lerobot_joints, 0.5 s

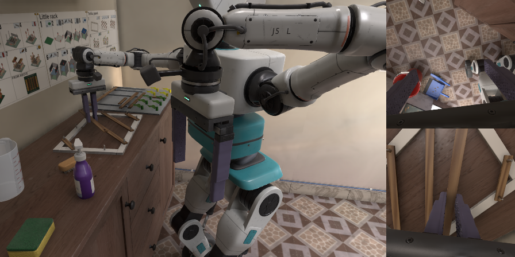R joints 65 70 -56 104 -96 102 -69, 427 -390 80, 0 0 -100, 98 17 0, 17. L joints -11 124 26 112 125 -88 33, 364 347 238, 0 0 -100, 0 -100 0, 128. Torso joints 337. Base. Camera 592 710 529, -47 -78 -42, -87 50 4
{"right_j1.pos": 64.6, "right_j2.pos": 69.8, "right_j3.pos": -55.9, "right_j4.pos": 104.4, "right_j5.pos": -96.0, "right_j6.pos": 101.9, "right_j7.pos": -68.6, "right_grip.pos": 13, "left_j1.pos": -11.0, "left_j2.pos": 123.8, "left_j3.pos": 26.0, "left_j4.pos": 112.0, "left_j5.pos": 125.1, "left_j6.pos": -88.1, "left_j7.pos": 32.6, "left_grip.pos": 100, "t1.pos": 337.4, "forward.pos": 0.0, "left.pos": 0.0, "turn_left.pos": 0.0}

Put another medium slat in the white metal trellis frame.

{"right_j1.pos": 66.2, "right_j2.pos": 61.3, "right_j3.pos": -57.2, "right_j4.pos": 102.2, "right_j5.pos": -98.9, "right_j6.pos": 103.2, "right_j7.pos": -67.2, "right_grip.pos": 0, "left_j1.pos": -11.1, "left_j2.pos": 123.7, "left_j3.pos": 26.0, "left_j4.pos": 112.0, "left_j5.pos": 125.1, "left_j6.pos": -88.1, "left_j7.pos": 32.6, "left_grip.pos": 100, "t1.pos": 337.4, "forward.pos": 0.0, "left.pos": 0.0, "turn_left.pos": 0.0}
